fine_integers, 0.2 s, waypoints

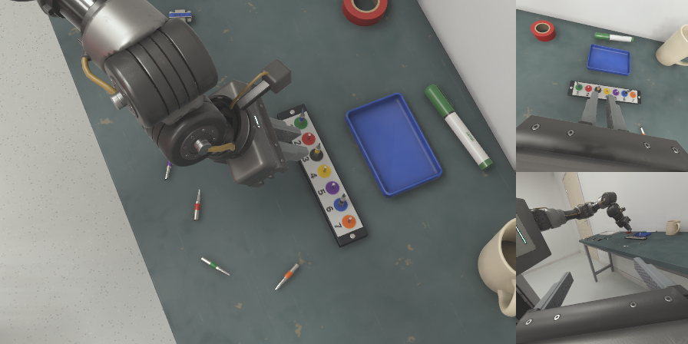R 481 -91 148, -20 98 -7, 98 20 2, 110. L 580 576 93, 49 42 -77, 65 -76 1, 16. Camera 655 186 1012, -10 34 -93, 93 37 3
48143,-9081,14758,-10938,-13663,-10429,11000,57958,57602,9269,-25778,-9621,-9434,1621

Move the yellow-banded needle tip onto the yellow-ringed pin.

48052,-9073,14774,-10930,-13669,-10432,11000,58289,58157,8060,-25356,-10446,-8978,1621
